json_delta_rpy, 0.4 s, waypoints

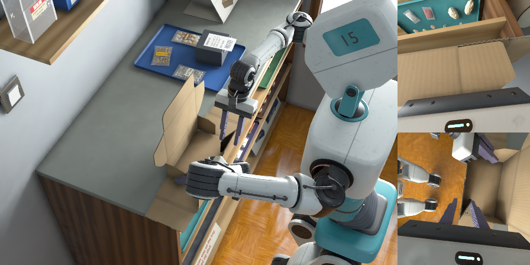R 413 -1 929, 1 26 -97, 100 2 1, 40. L 504 183 869, 79 2 -61, -3 100 0, 2. Base. Camera -15 1031 2309, 30 -56 -77, -89 -46 -1

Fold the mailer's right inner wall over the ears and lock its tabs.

{"right": {"position": {"x": -4.1, "y": -35.8, "z": 20.0}, "rotation": {"roll": -1.8, "pitch": -12.8, "yaw": 16.1}, "grip": 0.13}, "left": {"position": {"x": -0.9, "y": 2.9, "z": -9.9}, "rotation": {"roll": 0.4, "pitch": 0.3, "yaw": 0.7}, "grip": 0.00}, "base": {"forward": 0.1, "left": -0.1, "turn_left": 0.0}}
